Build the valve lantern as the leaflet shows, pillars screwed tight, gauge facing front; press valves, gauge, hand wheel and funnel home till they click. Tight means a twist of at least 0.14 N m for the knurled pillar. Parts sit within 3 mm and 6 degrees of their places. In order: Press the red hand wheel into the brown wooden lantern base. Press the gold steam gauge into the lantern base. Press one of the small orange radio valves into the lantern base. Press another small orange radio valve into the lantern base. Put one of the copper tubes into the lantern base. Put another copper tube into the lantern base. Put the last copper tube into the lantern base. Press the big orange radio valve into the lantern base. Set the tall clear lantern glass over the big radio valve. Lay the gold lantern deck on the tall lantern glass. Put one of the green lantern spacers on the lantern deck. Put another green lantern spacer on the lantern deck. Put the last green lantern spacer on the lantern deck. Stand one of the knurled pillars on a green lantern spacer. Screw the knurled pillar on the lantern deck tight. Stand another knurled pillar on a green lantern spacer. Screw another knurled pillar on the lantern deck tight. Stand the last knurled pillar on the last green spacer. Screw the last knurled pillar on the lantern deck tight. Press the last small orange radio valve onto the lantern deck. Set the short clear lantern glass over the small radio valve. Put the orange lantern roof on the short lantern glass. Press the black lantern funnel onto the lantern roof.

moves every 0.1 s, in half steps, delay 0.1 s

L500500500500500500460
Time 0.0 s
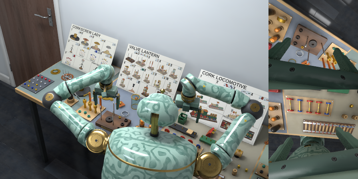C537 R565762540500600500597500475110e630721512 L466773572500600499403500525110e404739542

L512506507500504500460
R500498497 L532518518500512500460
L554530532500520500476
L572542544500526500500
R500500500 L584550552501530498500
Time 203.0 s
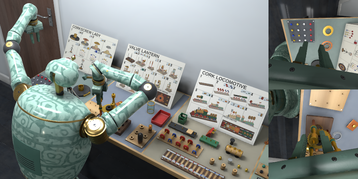C537 R455780591500600500496500600033e519734559 L341752708500600500574500567028e326729644

R500500500500384500500
R498498499500382500500
R498498499499384502500
R501498498499384502500
R501500498502384501500
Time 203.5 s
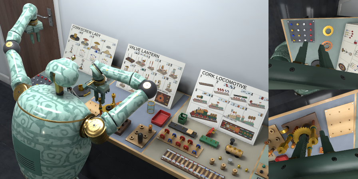C537 R455780592500600500408500540033e518731558 L341752708500600500574500567028e326729644

R498500499502384501500
R498498499500382500500
R500498500500382500500
R500500500500384500500
R501500498500384500500
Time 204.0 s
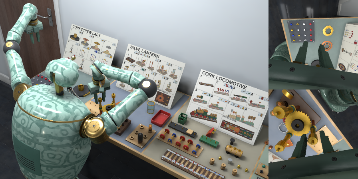C537 R455780592500600500424500435033e518728556 L341752708500600500574500567028e326729644

R500498497500384500500
R498498499500384500500
R498498499500384500500
R500500500500384500500
R501500498499384502500
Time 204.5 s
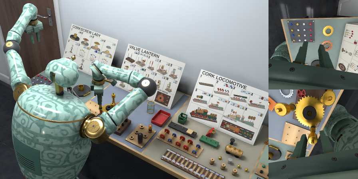C537 R455780592501600500526500403033e517726555 L341752708500600500574500567028e326729644

R501498498499382502500
R498498499500382500500
R498500499500384500500
R498500499500392500500
R501498498500434500500
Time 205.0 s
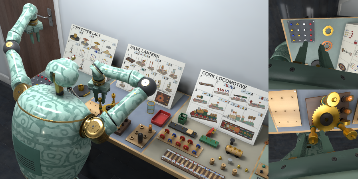C537 R455780591500600500598500479033e517725555 L341752708500600500574500567028e326729644

R501498498500478500500
hold
hold
R498500499500508500483
R498500499500522500500
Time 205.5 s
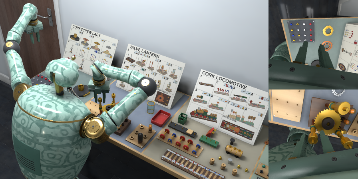C537 R455780591500600500599500487021e517725555 L341752708500600500574500567028e326729644

R500498500500560500500
R500498500500598500500
R500498500500614500500
R501498498500618500490
R501498498500618500500
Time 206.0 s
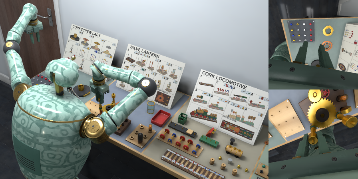C537 R455780592500600500554500416021e517726555 L341752708500600500574500567028e326729644

R501498498500616500500
R501498498500616500500
R501498498498618499500
R500498497498616499500
R501498496498616499500
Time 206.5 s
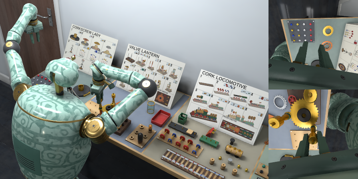C537 R455780592500600500447500415021e518728556 L341752708500600500574500567028e326729644

R501498496498616499500
R501498496498616499500
R501498496498618499500
R499498494498618499500
R499498494500616500500
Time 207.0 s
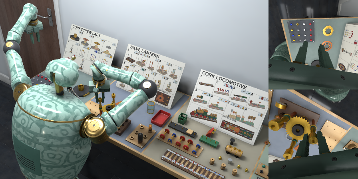C537 R455780592500600501401500511021e518731557 L341752708500600500574500567028e326729644

R499498494500616500500
R498498496500616500500
R498498496500616500500
R498498496500618500500
R498498496500618500500
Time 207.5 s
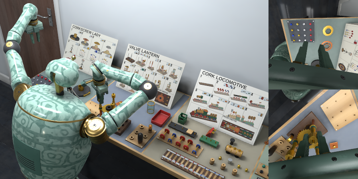C537 R455780592500600500467500594021e519734559 L341752708500600500574500567028e326729644

R498498496500616500500
R497498497500616500500
R497498497500616500500
R497498497500608500500
R497498497500568500500e502504501
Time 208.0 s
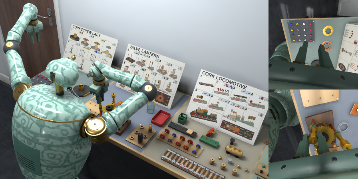C537 R455780592500600500568500573021e519738561 L341752708500600500574500567028e326729644

hold
hold
R498498499500500500500
R498498499500498500512
R498498499500492500500
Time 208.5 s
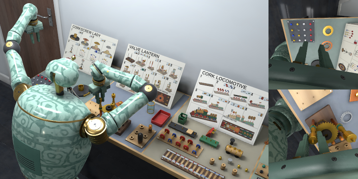C537 R455780592500600500575500566032e519738561 L341752708500600500574500567028e326729644

R498500499500478500500
R498500499500440500500
R498498499500402500500
R500498497500386500500
R501498498500384500500
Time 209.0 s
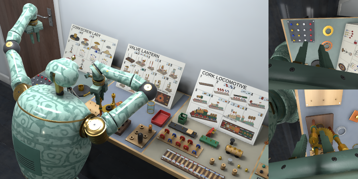C537 R455780591500600500518500598033e519735560 L341752708500600500574500567028e326729644

R500498500500384500500
R498500499500384500500
R500500500500384500500
R501498498500384500500
R501498498500384500500
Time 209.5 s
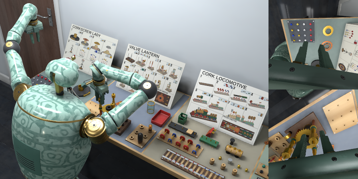C537 R455780592500600500419500559033e518731558 L341752708500600500574500567028e326729644

R500500497500384500500
R498498499499384502500
R500498500500382500500
R498500499500382500500
R500500497500384500500
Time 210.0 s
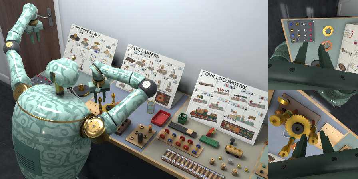C537 R455780591500600500412500453033e518728557 L341752708500600500574500567028e326729644

R501498498500384500500
R500498500499384502500
R498498499499384502500
R498500499500384500500
R500500500500384500500
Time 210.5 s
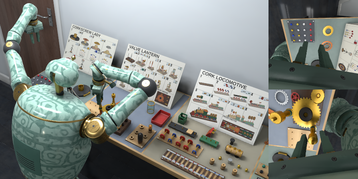C537 R455780591500600500504500400033e517726556 L341752708500600500574500567028e326729644

R500498500500384500500
R500498497500384500500
R500498497499392502500
R500500500499432502500
R500500500
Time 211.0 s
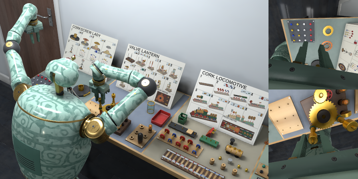C537 R455780592500600500584500446033e517725555 L341752708500600500574500567028e326729644

hold
hold
R500498497501508498483
R500498497501522498500
R500500500500560500500
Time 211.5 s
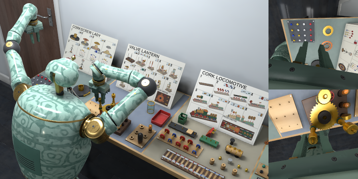C537 R455780591500600500580500440021e517725555 L341752708500600500574500567028e326729644

R501500498500598500500
R501500498500614500500
R501500498500618500500
R501500498500618500490
R501500498500618500500
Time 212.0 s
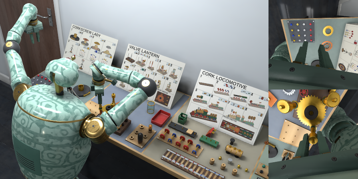C537 R455780592500600500490500401021e517727556 L341752708500600500574500567028e326729644

R500500497500618500500
R501500496500618500500
R501500496500616500500
R501500496500616500500
R501500496500618500500
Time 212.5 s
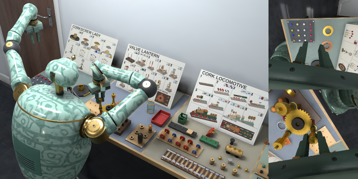C537 R455780592500600500406500466021e518729557 L341753708500600500574500567028e326729644

R501500496500618500500
R499500494500618500500
R498500496498618499500
R498500496498616499500
R498500496500616500500
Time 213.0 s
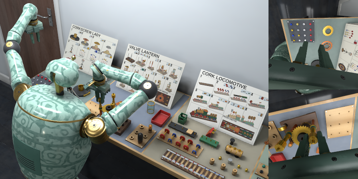C537 R455780592500600500429500570021e519732558 L341752708500600500574500567028e326729644

R498500496500618500500
R498500496498618499500
R498500496500616500500
R497500497500618500500
R497500497500618500500
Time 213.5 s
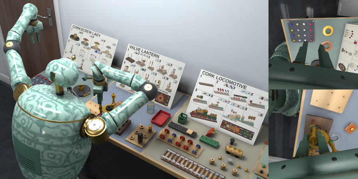C537 R455780592500600500532500595021e519736560 L341752708500600500574500567028e326729644

R497500497500608500500
R497500497500568500500
hold
hold
hold
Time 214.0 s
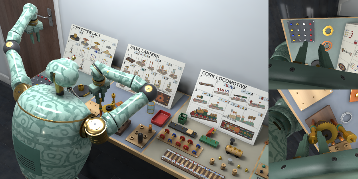C537 R455780591500600500575500566021e519739561 L341752708500600500574500567028e326729644

R498500499500492500512
R498500499500478500500
R498500499500442500500
R498498499500406500500
R498498499500390500500
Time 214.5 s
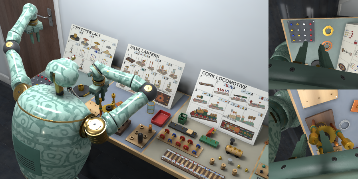C537 R455780591500600500541500591033e519737560 L341752708500600500574500567028e326729644

R500498500500386500500
R501498498500386500500
R501500498500386500500
R498500499500386500500
R498498499500386500500
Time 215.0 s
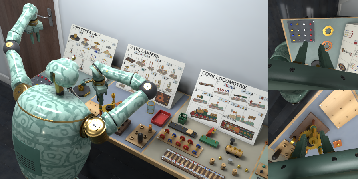C537 R455780592500600500437500578033e518732558 L341752708500600500574500567028e326729644

R498498499500388500500
R501498498500388500500
R501500498500386500500
R500498500500386500500
R498498499500386500500
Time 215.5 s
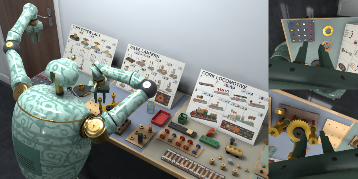C537 R455780592501600500402501480033e518729557 L341752708500600500574500567028e326729644

R498500499499386502500
R501500498499388502500
R501498498500388500500
R498498499500386500500
R498498499500386500500
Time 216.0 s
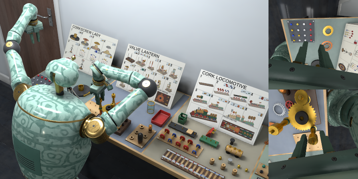C537 R455780591500600500472500404033e517727556 L341752708500600500574500567028e326729644

R500500500500388500500
R501500498500386500500
R498498499499386502500
R498498499499386502500
R501500498500386500500
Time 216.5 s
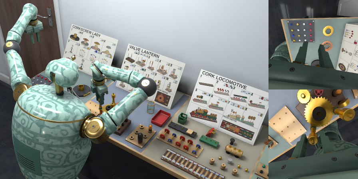C537 R455780592500600500573500431033e517725555 L341752708500600500574500567028e326729644

R501500498500396500500
R498498499500436500500
R498498499500478500500
hold
hold
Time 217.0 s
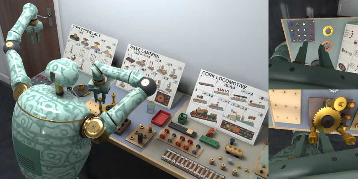C537 R455780591500600500597500475033e517725555 L341752708500600500574500567028e326729644

R500500500500508500483
R500500500500522500500
R498500499500560500500
R500500500500596500500
R501500498501610498500
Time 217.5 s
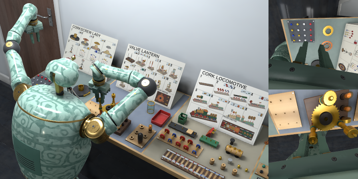C537 R455780592500600500577500437021e517726555 L341752708500600500574500567028e326729644

R501500498501614498490
R501500498500614500500
R501500498500612500500
R500500497500614500500
R500500497500614500500
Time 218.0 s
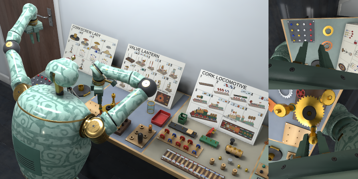C537 R455780592500600500479500402021e518727556 L341752708500600500574500567028e326729644

R500500497500614500500
R500500497500614500500
R501500496500612500500
R501500496500612500500e500502500
R501500496500614500500
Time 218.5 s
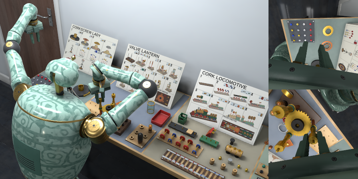C537 R455780592500600500404500473021e518729557 L341753708500600500574500567028e326729644

R500500497498614499500
R498500496498614499500
R498500496500614500500
R498500496500614500500
R498498496500614500500
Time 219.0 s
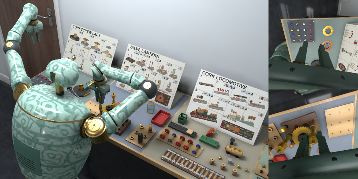C537 R455780592500600501432500573021e519732558 L341752708500600500574500567028e326729644

R498498496500614500500
R500498497500616500500
R500500497500616500500
R501500498500608500500
R500500497499568502500
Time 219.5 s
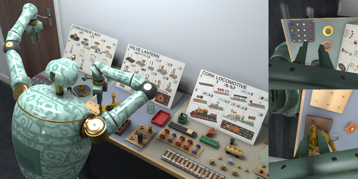C537 R455780592500600500530500595022e519735560 L341752708500600500574500567028e326729644

hold
R501500496500506500500
hold
hold
R501500496498500499515
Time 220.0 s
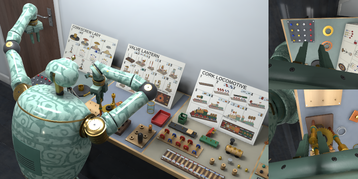C537 R455780592500600501540500591021e519736560 L341753708500600500574500567028e326729644

hold
hold
R500498500
R500494500
R498472499
R501446498
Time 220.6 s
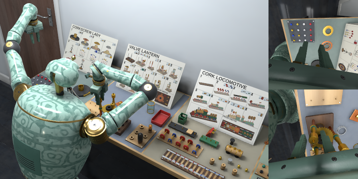C537 R455779591500600500540500591036e518734559 L341752708500600500574500567028e326729644

R511424496
R530414491500498500500
R567436482500494500500
R600470473500492500500
R615496471500492500500
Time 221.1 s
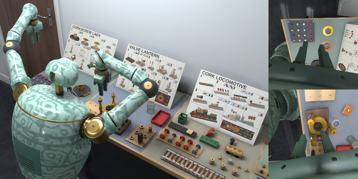C537 R465761589500600500538500593036e523725544 L341752708500600500574500567028e326729644

R618510470500490500500
R611530472500490497500
R604550472500492497500
R600566473498492499500
R594574474498492499500
